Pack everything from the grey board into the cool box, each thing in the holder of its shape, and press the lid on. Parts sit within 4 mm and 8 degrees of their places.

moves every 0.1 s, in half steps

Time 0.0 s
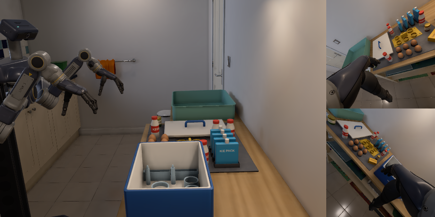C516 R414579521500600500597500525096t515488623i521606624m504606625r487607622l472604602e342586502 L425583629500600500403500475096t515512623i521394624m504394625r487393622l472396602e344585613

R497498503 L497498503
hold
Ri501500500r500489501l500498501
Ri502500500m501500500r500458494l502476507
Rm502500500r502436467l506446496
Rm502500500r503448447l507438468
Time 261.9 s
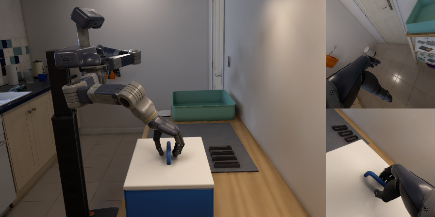C516 R500604478498600500599502513029t515525624i521569625m504568625r488569621l472571610e415560518 L398588802500600500442500418096t515512623i521394624m504394625r487393622l472396602e446548751

R498442501t500487500i500513500m500514500r500512500l500513500
R496430501m500511500r500511500
R490418501e503456503
R470418502e484452503
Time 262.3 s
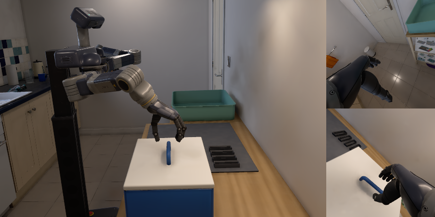C516 R500590478499600500599501513054t515513624i521581625m504582625r488582621l472584610e416553518 L398588802500600500442500418096t515512623i521394624m504394625r487393622l472396602e446548751

R446428502
R426446503
R413462504
R420474503
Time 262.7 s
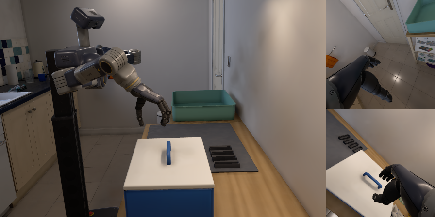C516 R485577478499600499599502512055t515512624i521582625m504582625r488582621l472584610e405548519 L398588803500600500442500418096t515512623i521394624m504394625r487393622l472396602e446548751

R444484503e469516501
R473492502e493530498
R490498501
R497500500
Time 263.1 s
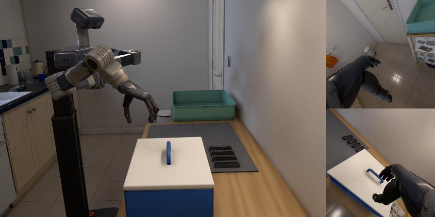C516 R478575479499600500599501513055t515512624i521582625m504582625r488582621l472584610e400552519 L398589803500600500442500418096t515512623i521394624m504394625r487393622l472396602e446548751

hold
hold
hold
hold
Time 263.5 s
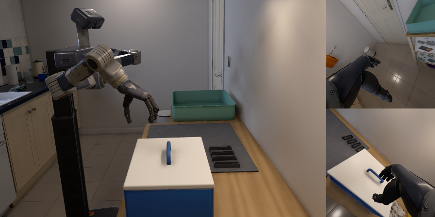C516 R478575478498600500599502513055t515512624i521582625m504582625r488582621l472584610e400551519 L398588803500600500442500418096t515512623i521394624m504394625r487393622l472396602e446548751

R497500500
hold
hold
hold
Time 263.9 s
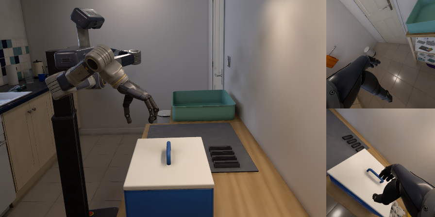C516 R478575478498600500599502513055t515512624i521582625m504582625r488582621l472584610e400551519 L398588803500600500442500418096t515512623i521394624m504394625r487393622l472396602e446548751

hold
hold
hold
hold
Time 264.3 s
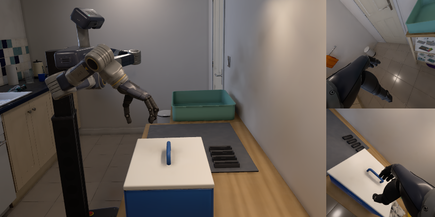C516 R478575478498600500599502513055t515512624i521582625m504582625r488582621l472584610e400551519 L398588803500600500442500418096t515512623i521394624m504394625r487393622l472396602e446548751

done
